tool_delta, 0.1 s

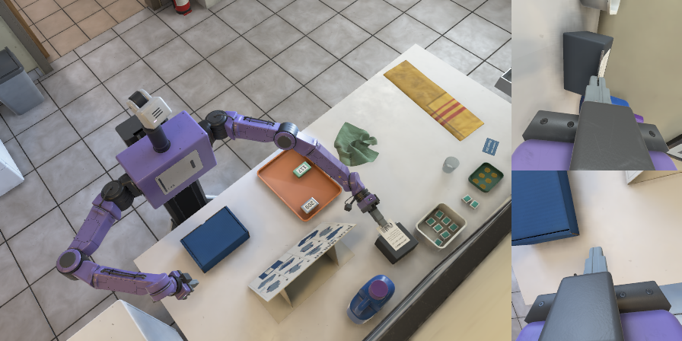R -354 1496 363, 34 91 26, 62 -1 -78, 0. L 392 1556 606, 54 26 -80, 15 -97 -22, 1. Base. Camera 1637, -7 87 49, 100 8 0

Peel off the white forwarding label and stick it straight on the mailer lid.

R500500500500500500501 L500499501500500500499 B500500500
